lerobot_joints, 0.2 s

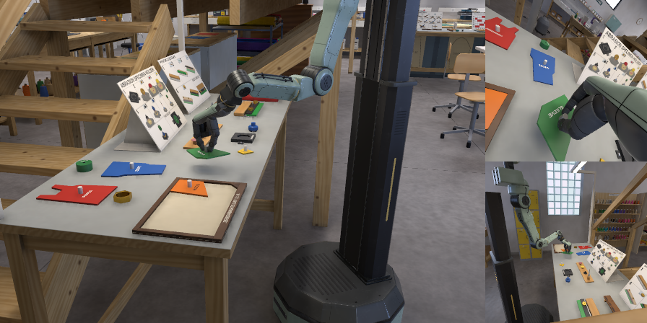R joints -17 13 88 -35 -86 66, 619 53 82, 0 -1 -100, 62 -78 1, 2, tips 20 41 148, 22 70 149, 9 55 76, -14 52 68. Torso joints 817. Base. Camera 978 1441 585, -31 -88 -36, -94 33 0
{"j1.pos": -17.2, "j2.pos": 12.6, "j3.pos": 88.5, "j4.pos": -34.5, "j5.pos": -86.5, "j6.pos": 66.3, "grip.pos": 2, "thumb_x.pos": 19.7, "thumb_y.pos": 41.2, "thumb_z.pos": 147.6, "index_x.pos": 21.6, "index_y.pos": 69.7, "index_z.pos": 149.2, "middle_x.pos": 8.5, "middle_y.pos": 54.5, "middle_z.pos": 75.9, "ring_x.pos": -13.5, "ring_y.pos": 52.1, "ring_z.pos": 67.7, "t1.pos": 816.6, "forward.pos": 0.0, "left.pos": 0.0, "turn_left.pos": 0.0}

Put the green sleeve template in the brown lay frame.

{"j1.pos": -17.1, "j2.pos": 9.8, "j3.pos": 92.1, "j4.pos": -29.7, "j5.pos": -78.5, "j6.pos": 53.5, "grip.pos": 0, "thumb_x.pos": 20.6, "thumb_y.pos": 47.6, "thumb_z.pos": 145.6, "index_x.pos": 22.3, "index_y.pos": 63.0, "index_z.pos": 147.0, "middle_x.pos": 8.5, "middle_y.pos": 53.7, "middle_z.pos": 76.4, "ring_x.pos": -13.5, "ring_y.pos": 52.1, "ring_z.pos": 67.7, "t1.pos": 816.7, "forward.pos": 0.3, "left.pos": 0.0, "turn_left.pos": 0.0}
